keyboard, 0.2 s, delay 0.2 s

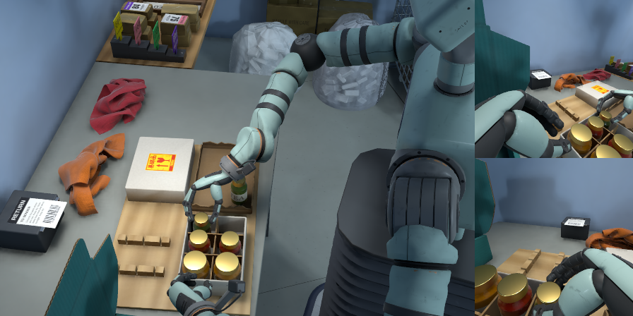R -86 947 736, -13 70 -70, -99 -2 16, 32, tips 13 17 105, 18 61 105, 3 62 105. L -75 858 518, 27 64 72, 94 -1 -35, 14, tips 13 -26 105, 18 -53 105, 4 -53 106. Base. Camera 1037, 0 72 70, 100 1 0

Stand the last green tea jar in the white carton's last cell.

R> d1 r5 w2 z2
